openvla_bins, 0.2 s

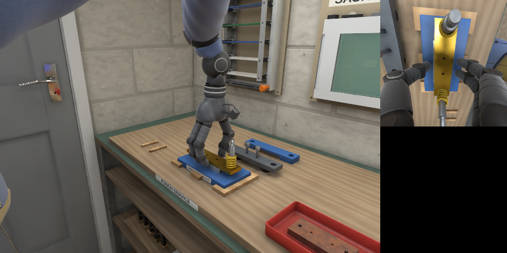R 65 83 754, -2 95 31, -79 18 -59, 59, tips 0 -42 177, 15 40 178, -15 40 178. Camera 1170, -2 -94 -34

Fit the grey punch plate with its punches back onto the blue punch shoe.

128 110 121 128 128 127 99 128 128 128 128 128 128 128 128 128
